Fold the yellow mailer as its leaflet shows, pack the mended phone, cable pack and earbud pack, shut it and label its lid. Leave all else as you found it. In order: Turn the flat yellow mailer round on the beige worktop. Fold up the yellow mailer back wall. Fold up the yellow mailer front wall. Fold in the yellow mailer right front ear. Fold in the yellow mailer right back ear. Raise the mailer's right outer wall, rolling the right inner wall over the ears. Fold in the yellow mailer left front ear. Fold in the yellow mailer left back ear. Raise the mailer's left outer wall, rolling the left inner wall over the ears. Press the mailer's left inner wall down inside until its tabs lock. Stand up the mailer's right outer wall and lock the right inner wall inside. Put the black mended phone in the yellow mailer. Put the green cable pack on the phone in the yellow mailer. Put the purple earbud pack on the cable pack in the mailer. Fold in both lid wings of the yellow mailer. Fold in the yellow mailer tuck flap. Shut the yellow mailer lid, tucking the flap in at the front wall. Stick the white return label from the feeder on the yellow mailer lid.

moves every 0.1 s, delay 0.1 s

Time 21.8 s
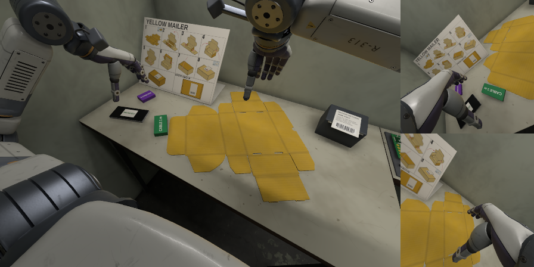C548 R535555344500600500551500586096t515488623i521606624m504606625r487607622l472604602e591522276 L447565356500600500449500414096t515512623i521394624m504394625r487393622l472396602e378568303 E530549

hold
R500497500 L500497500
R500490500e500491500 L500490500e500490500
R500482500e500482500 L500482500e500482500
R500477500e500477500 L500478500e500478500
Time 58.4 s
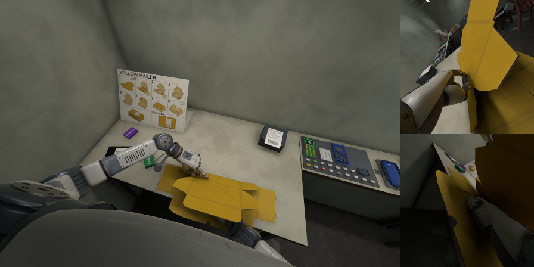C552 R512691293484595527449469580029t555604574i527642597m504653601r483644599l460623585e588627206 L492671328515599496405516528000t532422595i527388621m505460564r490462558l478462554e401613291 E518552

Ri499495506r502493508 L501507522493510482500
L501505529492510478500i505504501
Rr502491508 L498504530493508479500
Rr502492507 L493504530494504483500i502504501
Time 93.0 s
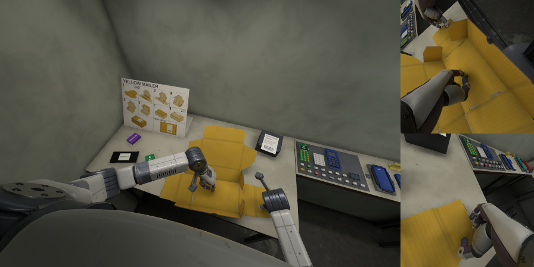C552 R575689296480598493592521533031t516516607i515581609m506544575r490540566l479539560e568633207 L500686319464593506408464515000t532422595i529391622m505460564r490462558l478462554e420621296 E518552

R497486500499488515500
R498487499499485518500i501492498
R498489498499483519500
R498490498501482520500 Li500499500
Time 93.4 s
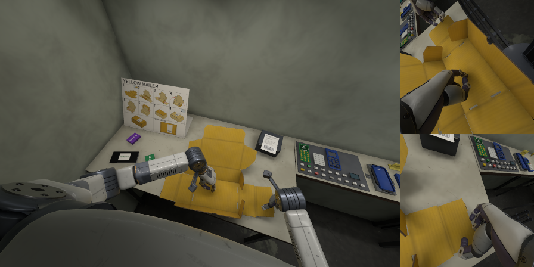C552 R575683295465593488581537545030t516516607i516578608m506544575r490540566l479539560e574631206 L500686319464593506408464515000t532422595i529391622m505460564r490462558l478462554e420621296 E518552

R498491498503481519500
R499492498505480519500 Li500498499
R499493498506480518500 Li500497499
R499495498508480518500
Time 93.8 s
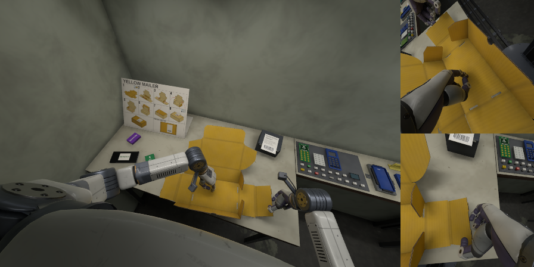C552 R574679294444580479552554567028t516516607i516575606m506544575r490540566l479539560e586627204 L500686319464593506408464516000t532422595i529392622m505460564r490462558l478462554e420621296 E518552

R499495498510480517500i500499501
R500496498512481515500i500500501 Li499497499
R501496499515483514500i500501501
R500498499517485513500i500502501
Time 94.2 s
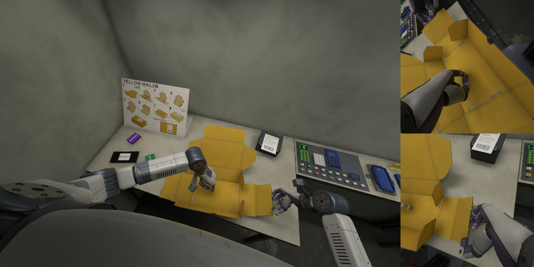C552 R574676292434570473519550585028t516516607i516574607m506544575r490540566l479539560e591625203 L500686319464593506408464516000t532422595i529391622m505460564r490462558l478462554e420621296 E518552

R498498499519487511500
R495498500521490508500i500502500 Li500497499
R491497501522494505500
R485495501523500501500i500502500 Li500496498
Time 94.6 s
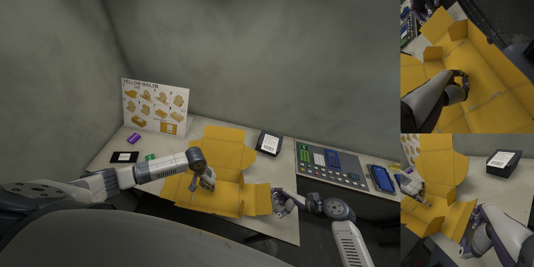C552 R573675292429567481498525597029t516516607i516576608m506544575r490540566l479539560e588625199 L500686319464593506408464516000t532422595i529391622m505460564r490462558l478462554e420621296 E518552

R482493502522505498500
R487495501515505498500
R495498501506503499500i500501500
L499506500
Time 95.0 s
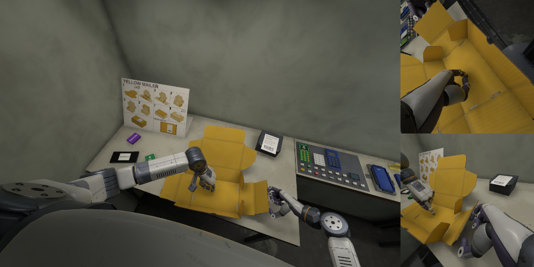C552 R568673294430571502503500600030t516516607i516578608m506544575r490540566l479539560e580626192 L500686319464593506408464516000t532422595i528390621m505460564r490462558l478462554e421621296 E518552

Li500498500
Li500498500
R500501501
Li500496499
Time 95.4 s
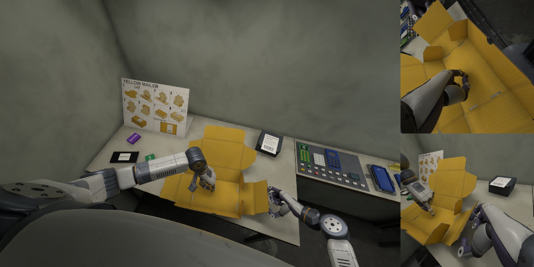C552 R567673294430571503504500600030t516516607i516578608m506544575r490540566l479539560e580626191 L500686319464593506408464516000t532422595i529391622m505460564r490462558l478462554e420621296 E518552

L498505500
L498503500
Li500496498
Ri500499500
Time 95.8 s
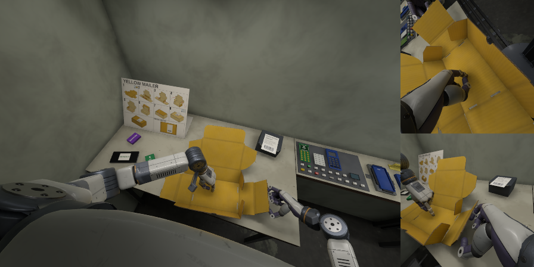C552 R567673293430571502504500600030t516516607i516578607m506544575r490540566l479539560e580626191 L500685319464593506408463516000t532422595i528389622m505460564r490462558l478462554e420621296 E518552

hold
hold
R500500500 L499503500i501498499
Re501503500 Le503505499
Re502506499 Le502508499
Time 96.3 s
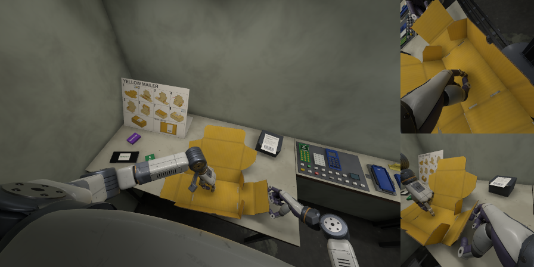C552 R567673293430571502504500600029t516516607i516577607m506544575r490540566l479539560e580626191 L500685319463593506409463516000t532422595i529389621m505460564r490462558l478462554e420621295 E518552

Re503509498 Li500499500e501510501
R500499501e503511498 L499502500i500499500e500512503
Re504514497 Le500514504
Re505516497 Le500516505
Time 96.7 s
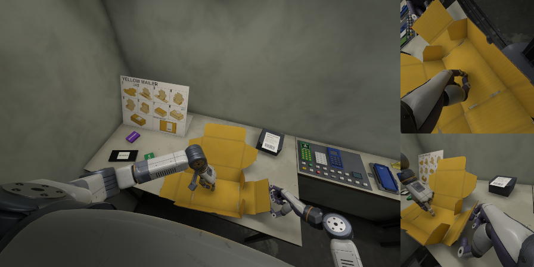C552 R567667294430571502504500600029t516516607i516577607m506544575r490540566l479539560e581625190 L500680319463593506409463516000t532422595i529389621m505460564r490462558l478462554e420620296 E518552

Ri500501500e506517497 Li500499500e500517505
Re506518497 Li500500499e500518506
Re506519498 Le500518506
Re506519498 Le501518506
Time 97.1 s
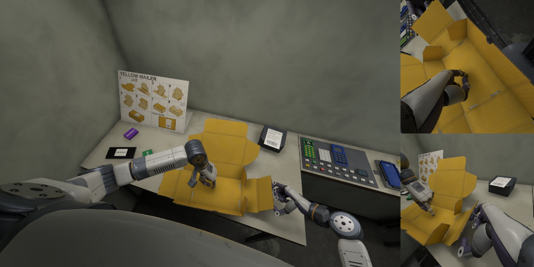C552 R567659293430571502504500600029t516516607i516578607m506544575r490540566l479539560e583624189 L500671319463593506409463516000t532422595i529389620m505460564r490462558l478462554e419619298 E518552

Re506518499 Li500501501e501518506
R500500500e506518499 Li500501501e502517506
Re505516500 Le502515506
R500501500e505514500 L499503500e502513505
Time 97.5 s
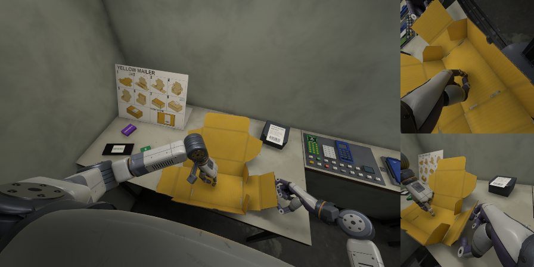C552 R567651293430571502504500600030t516516607i516578607m506544575r490540566l479539560e585622188 L500663319463593506409463516000t532422595i529389621m505460564r490462558l478462554e419616300 E518552

Re504511501 Le502511504
Re503509501 Le502508503
hold
hold
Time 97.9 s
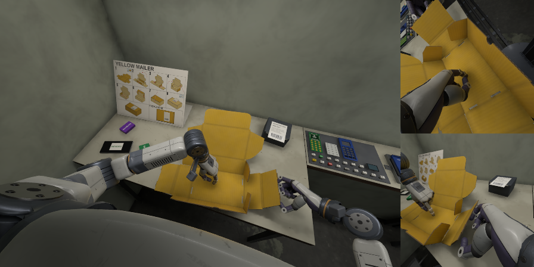C552 R567646293430571502504500600030t516516607i516578607m506544575r490540566l479539560e587622188 L500658319463593506409463516000t532422595i529390621m505460564r490462558l478462554e419616302 E518552

Li501500501
hold
Ri500499500
L498504500
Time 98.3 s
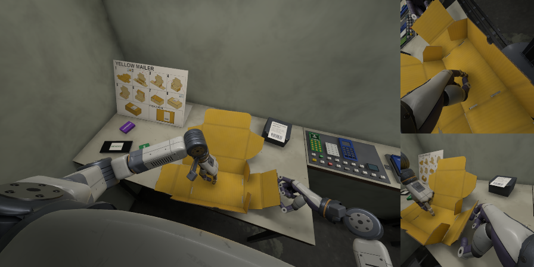C552 R567646293430571502504500600029t516516607i516577607m506544575r490540566l479539560e587622188 L500659319463593506409463515000t532422595i529390622m505460564r490462558l478462554e419616302 E518552

Li500501500
Rt501500501i500501502
Rt502496508i499507510
Rt502486515i499518516 Li500499499
Rt498477515i499523514
Rt499477508i501517507
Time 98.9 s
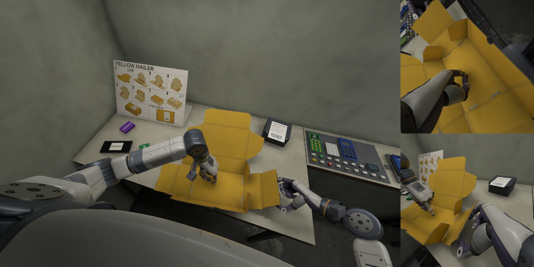C552 R567646293430571502504500600051t517503622i514595624m506544575r490540566l479539560e586622188 L500659319463593506409463515000t532422595i529390621m505460564r490462558l478462554e419616302 E518552

hold
Rt499493499i501505499
Ri501506498
hold
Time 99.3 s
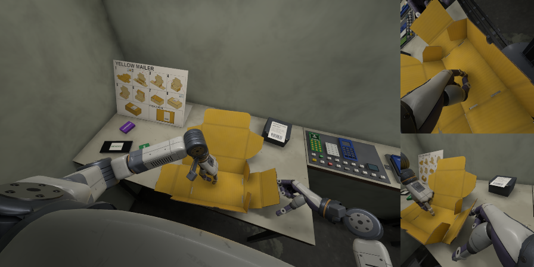C552 R567646293430571502504500600071t515488623i515603624m506544575r490540566l479539560e586622188 L500659319463593506409463515000t532422595i529390621m505460564r490462558l478462554e419616302 E518552

Ri501505498 Li500500501
Ri501504499
Re510496499
Re525486496 Li501500500
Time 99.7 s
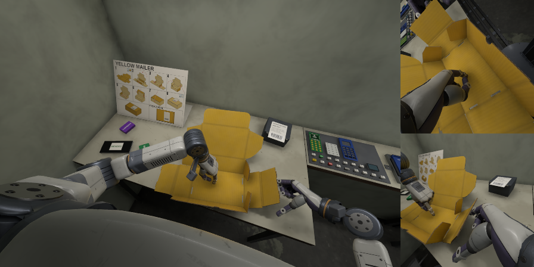C552 R567646293430571502504500600072t515488623i515606623m506544575r490540566l479539560e588621188 L500658319463593506408463515000t532422595i528390622m505460564r490462558l478462554e419616302 E518552

Re537477495 Li501501500
Ri501502499e539472496
Re538471499 Li502500499
Ri501501500e537470502
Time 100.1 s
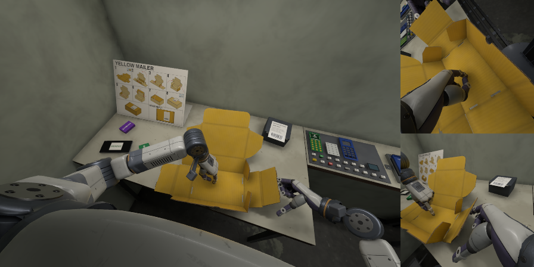C552 R567646293430571502503500600073t515488623i515607623m506544575r490540566l479539560e603611186 L500658319463593506408463515000t532422595i528390622m505460564r490462558l478462554e419616302 E518552

R499500501e535470505
Ri501500500e533469508
Ri501499500e530469510 Li502501500
Re527470512 L498503499500501502500i502501501
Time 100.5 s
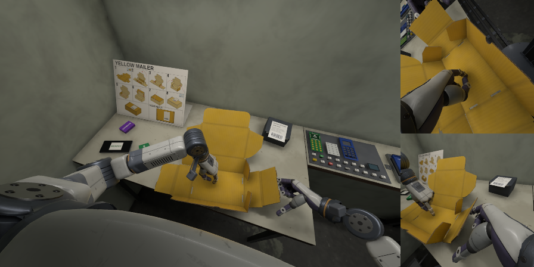C552 R567646293430571502504500600073t515488623i515607623m506544575r490540566l479539560e614601188 L500658319463593506408463515000t532422595i529390621m505460564r490462558l478462554e419616302 E518552

Ri501500500e524472513 Li502502501
Ri501500500e521473514
R500500500500501499500i501499500e517476512 Li501501500
R497500498501504497500i501498501e511481505 L499504499
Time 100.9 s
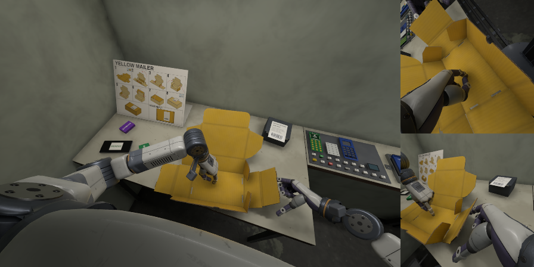C552 R567646293430571503504500600072t515488623i516605623m506544575r490540566l479539560e626587194 L500658319463593506409463516000t532422595i529390621m505460564r490462558l478462554e419616302 E518552

R492499496503508496500i501497501
R488497495504510495500i501495502 L498504499i501501501
R486496495504511495500i501494502
R485496495505514493500i501494502 L498505500
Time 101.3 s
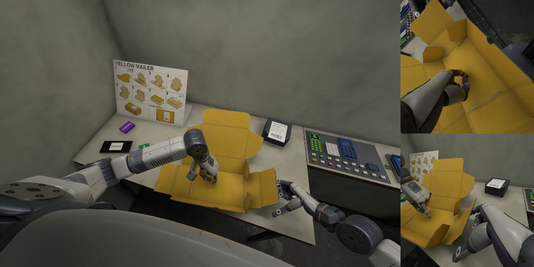C552 R564645292436575514517495598070t515488623i516602624m506544575r490540566l479539560e623588189 L500658319463593506409463516000t532422595i530392622m505460564r490462558l478462554e419616302 E518552

R485497494506517491500i500494502 L498506500i500498500
R486498494506518488500 Li499497499
R485499495505517487500i500496501e416544465 Li498497499
R484499496504515485500i501497500e415535473
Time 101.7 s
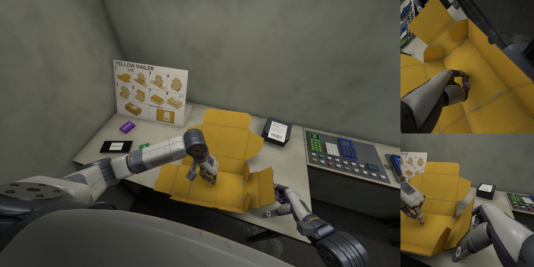C552 R559644291450581532535485592068t515488623i515598626m506544575r490540566l479539560e602604175 L500658319464593506408463516000t532422595i530393623m505460564r490462558l478462554e419616302 E518552

R484500495504513484500i501499500e416524479 L498507501i499496499
R484500495504511483500 Li499496498
R483501495503509482500 Li498495498
R482501496502509482500e429499491
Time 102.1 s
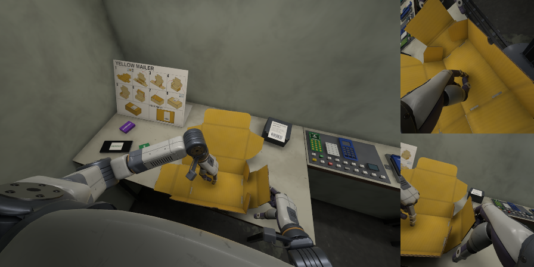C552 R553644289479587544546469583068t515488623i516597626m506544575r490540566l479539560e560615165 L500658319464593506408464516000t532422595i529393622m505460564r490462558l478462554e419616302 E518552

R482502498502510483500e437494494 Li498494498
R483503500503511484500e439491498
R483503502502511484500e441490503 Li498494498
R484503506501510486500e454495509
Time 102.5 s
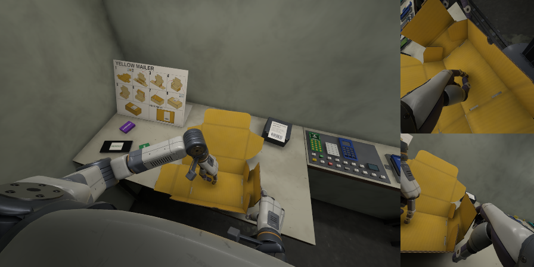C552 R546645288507587548550455574068t515488623i516597626m506544575r490540566l479539560e535612164 L500658319464593506408464517000t532422595i529392622m505460564r490462558l478462554e419616302 E518552

R486501513500507488500e472504516 Li498493497
R490500522497502491500i499500500e494518524 L499506501
R494498527494496494500t501500500e514527530
R495498524494490496500i499506498e533529526
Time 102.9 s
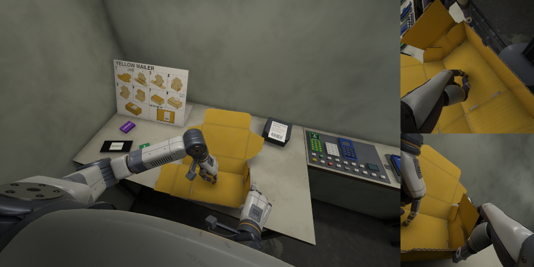C552 R542645295520587545546452574069t514487623i515597626m506544574r490540566l479539560e530617173 L500659319464593506408464517000t532422595i529391621m505460564r490462558l478462554e419616302 E518552

R494499517496486497500i500508498e548524520
R493500510497483498500t502502501i500508498e562519516 Li498493498
R493501506498481499500t503503501e562512513
R493502505497480500500t503504502e552507511 Li499494498
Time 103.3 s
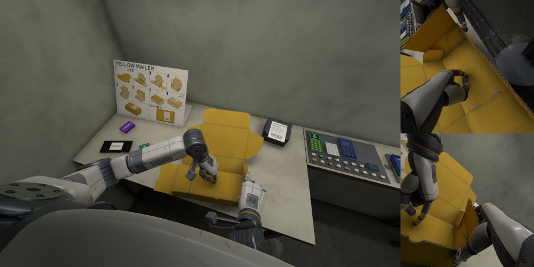C552 R539644300513589544526454585075t514485622i514606624m506544575r490540566l479539560e552625180 L500658319464593506408464517000t532422595i528391622m505460564r490462558l478462554e419616302 E518552

R492502505495481503500e542505513 Li499493497
R489503507492484506500t502505502e536506521
R488505508491487507500i503500501 Li500492497
R491504506493492505500i504499501
